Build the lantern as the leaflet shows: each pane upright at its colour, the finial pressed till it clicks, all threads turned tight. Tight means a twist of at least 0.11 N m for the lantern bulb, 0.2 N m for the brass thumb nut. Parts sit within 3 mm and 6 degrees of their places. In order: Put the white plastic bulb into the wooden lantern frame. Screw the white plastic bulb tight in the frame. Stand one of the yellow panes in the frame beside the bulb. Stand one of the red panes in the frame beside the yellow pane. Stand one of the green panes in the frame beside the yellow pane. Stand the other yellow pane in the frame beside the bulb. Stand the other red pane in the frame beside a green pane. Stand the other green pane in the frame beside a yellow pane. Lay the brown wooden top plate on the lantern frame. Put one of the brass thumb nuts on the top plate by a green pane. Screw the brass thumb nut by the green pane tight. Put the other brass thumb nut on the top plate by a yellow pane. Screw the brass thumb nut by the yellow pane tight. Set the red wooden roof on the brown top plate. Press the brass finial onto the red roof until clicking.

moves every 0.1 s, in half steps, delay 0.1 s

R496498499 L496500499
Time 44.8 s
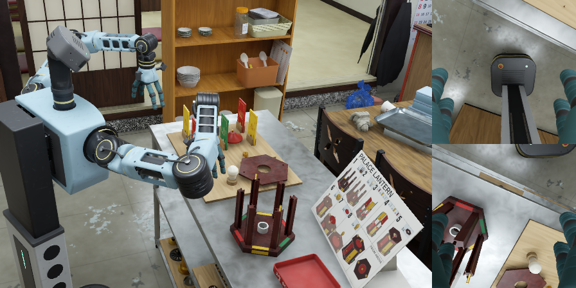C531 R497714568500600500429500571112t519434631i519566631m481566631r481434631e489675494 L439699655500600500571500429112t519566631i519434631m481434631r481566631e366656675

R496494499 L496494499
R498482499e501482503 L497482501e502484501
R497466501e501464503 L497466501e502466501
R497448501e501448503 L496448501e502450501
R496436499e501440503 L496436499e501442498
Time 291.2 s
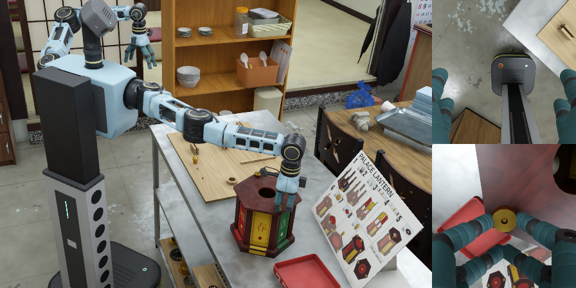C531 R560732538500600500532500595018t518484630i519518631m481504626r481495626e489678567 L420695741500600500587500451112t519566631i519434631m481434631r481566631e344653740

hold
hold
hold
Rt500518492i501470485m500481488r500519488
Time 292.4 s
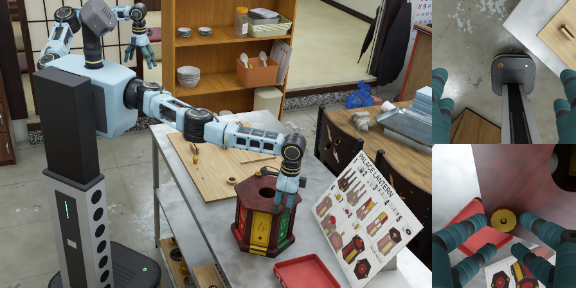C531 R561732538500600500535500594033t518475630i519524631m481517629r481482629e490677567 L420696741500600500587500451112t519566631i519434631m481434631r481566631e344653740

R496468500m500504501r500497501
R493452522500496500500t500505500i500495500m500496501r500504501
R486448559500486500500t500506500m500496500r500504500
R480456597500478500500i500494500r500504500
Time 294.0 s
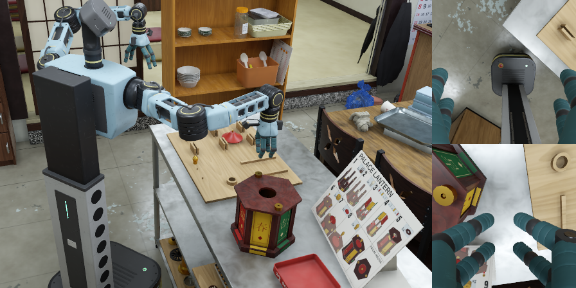C531 R549722607500600499483501598019t518482631i519518631m481518631r481482631e486674564 L420695741500600500587500451112t519566631i519434631m481434631r481566631e344652740

R472500651502466500500
R472500651502466500500
R472498651502466500500
R470498651502466500500
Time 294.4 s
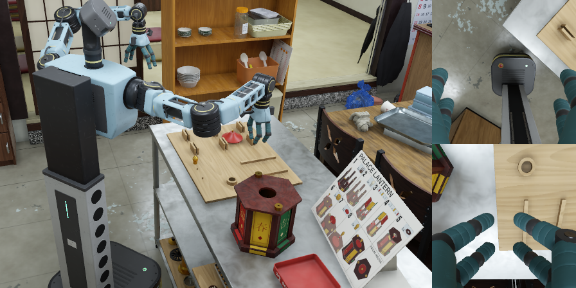C531 R545722632500600499463501593019t518482631i519518631m481518631r481482631e497675574 L420695741500600500587500451112t519566631i519434631m481434631r481566631e344652740

R470498649502466500500
R472498649502466500500
R472498649502466500500
R472500649502466500500e545526626
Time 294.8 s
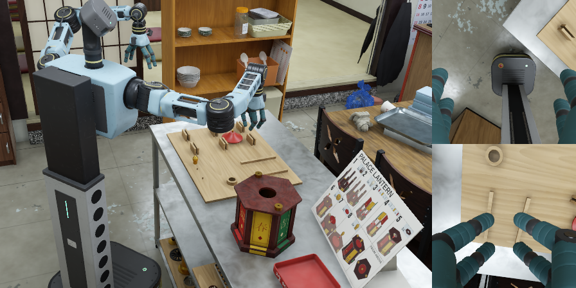C531 R541722657500600499446501584019t518482631i519518631m481518631r481482631e508679590 L420696741500600500587500451112t519566631i519434631m481434631r481566631e344652740

R470498649502466500500e535520631
R470498649502466500500
R472498649502466498500
R472504649502466498500
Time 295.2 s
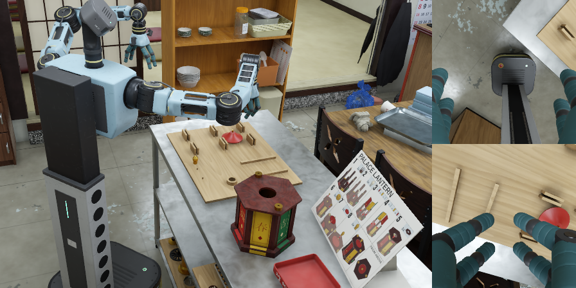C531 R537723682499600499430500572019t518482631i519518631m481518631r481482631e515684611 L420696741500600500587500451112t519566631i519434631m481434631r481566631e344652740

R472514647502468498500
R473532641502468498500
R475554629502470498500
R480574611502474498500
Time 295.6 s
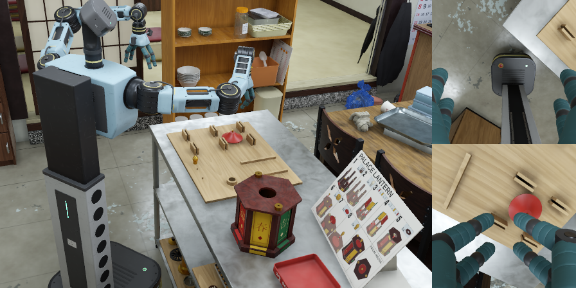C531 R533725707499600499418500557019t518482631i519518631m481518631r481482631e514685635 L420696741500600500587500451112t519566631i519434631m481434631r481566631e344652740

R483592589502480498500
R488606564502486498500
R492616542502490498500
R497610524
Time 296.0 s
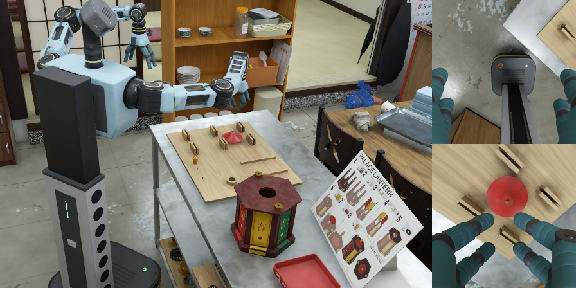C531 R530739724499600499411500546019t518482631i519518631m481518631r481482631e507689651 L420696741500600500587500451112t519566631i519434631m481434631r481566631e344652740

R500594512
R500566502
R500536498
hold
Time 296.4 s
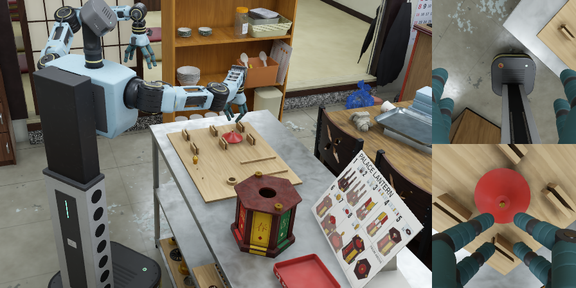C531 R530755728499600499410500544019t518482631i519518631m481518631r481482631e504695656 L420696741500600500587500451112t519566631i519434631m481434631r481566631e344652740

hold
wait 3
R498500498
R500500496
hold
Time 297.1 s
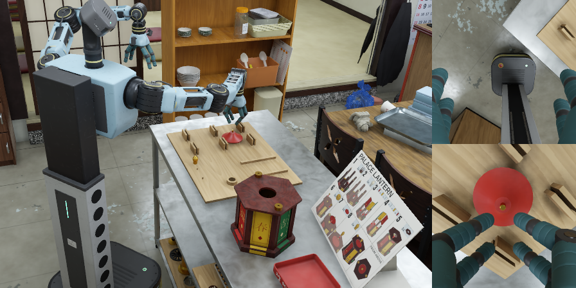C531 R530757728500600500410500544019t518482631i519518631m481518631r481482631e504696656 L420696741500600500587500451112t519566631i519434631m481434631r481566631e344652740

hold
hold
R498520498
R498538498
R498552498
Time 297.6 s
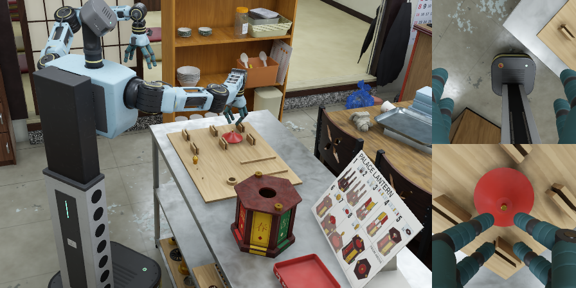C531 R530758728500600500410500544019t518482631i519518631m481518631r481482631e504696656 L420695741500600500587500451112t519566631i519434631m481434631r481566631e344652740

R498550498
R498536498502500498500
hold
hold
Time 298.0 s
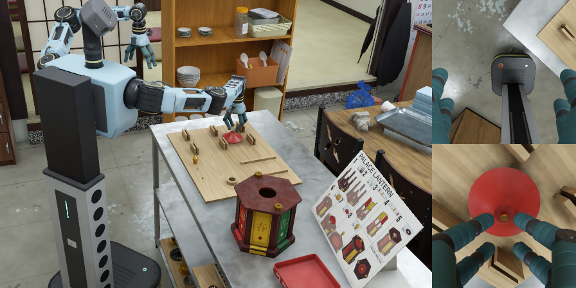C531 R530766728500600500410500544019t518482631i519518631m481518631r481482631e502699657 L420696741500600500587500451112t519566631i519434631m481434631r481566631e344652740

Rt500505500i500495500m500495500r500504500
hold
Rt500505500i500495500r500504500
Rt500506500i500495500m500495500r500504500
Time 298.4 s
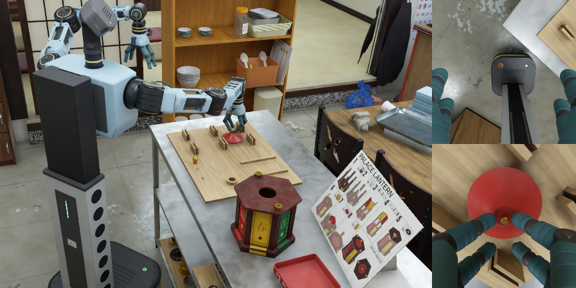C531 R530767727500600500410500544013t518486631i519515631m481515631r481484631e502700657 L420695741500600500587500451112t519566631i519434631m481434631r481566631e344652740

Rt500505500i500495500m500495500r500504500
Rt500506500i500495500r500504500
Rt500501499i500500499m500495500r500504500
Rt500500499i500500499m500495500r500504500
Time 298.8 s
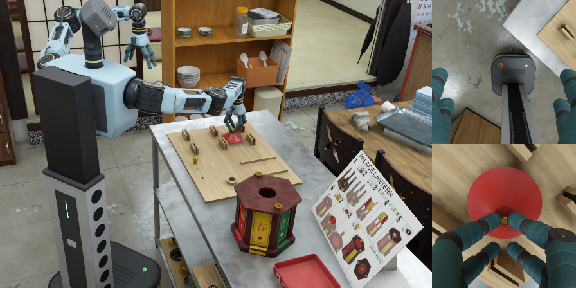C531 R530767728500600500410500544006t518490632i519512632m481510631r481488631e502700657 L420695741500600500587500451112t519566631i519434631m481434631r481566631e344652740

Rm500495500r500504500
Rr500504500
Rm500499500
Rt500504499i500494498m500495498r500505498
Rt500507497i500489496m500490495r500509495
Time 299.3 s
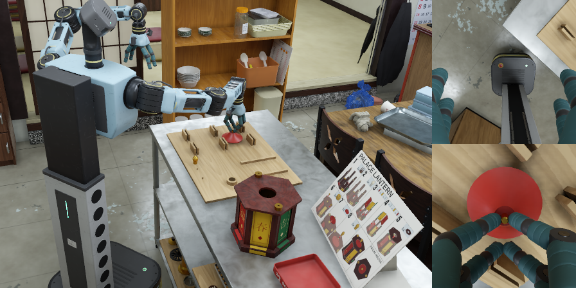C531 R530767728500600500410500544007t518490631i519512631m481506632r481492631e502700657 L420696741500600500587500451112t519566631i519434631m481434631r481566631e344652740

Rt500509496i500486494m500487493r500512493
Rr500511494
Rr500511495
Rm500488494
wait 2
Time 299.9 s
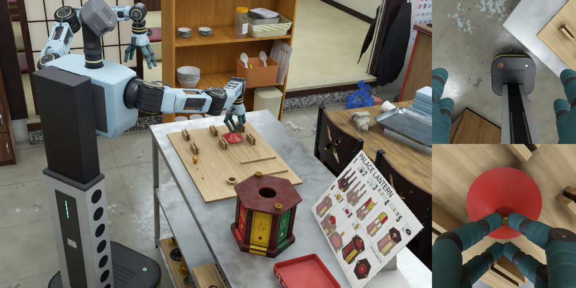C531 R530767728500600500410500544003t518491630i519511631m481505630r481493630e502700657 L420695741500600500587500451112t519566631i519434631m481434631r481566631e344652740

R498476498
R498452498
R498414496
R498384490
R499362480
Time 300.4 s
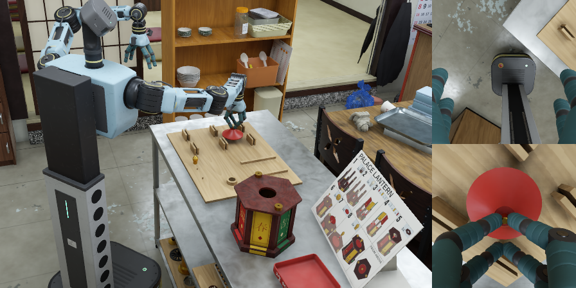C531 R530761728501600501410500544003t518491630i519511631m481505630r481493630e503697655 L420696741500600500587500451112t519566631i519434631m481434631r481566631e344652740

R501354468
R504356450498498502500
R507362432
R510378408
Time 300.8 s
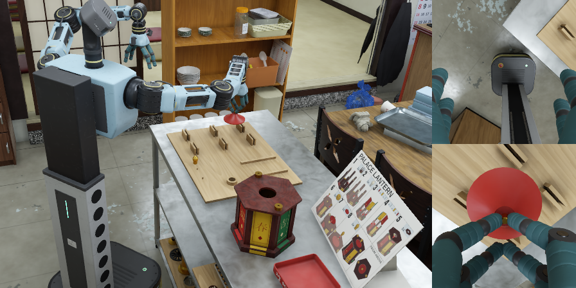C531 R531738723501600501410500544003t518491630i519511631m481505630r481493630e508689649 L420696741500600500587500451112t519566631i519434631m481434631r481566631e344652740

R512394390
R515416372
R515436360
R518456353
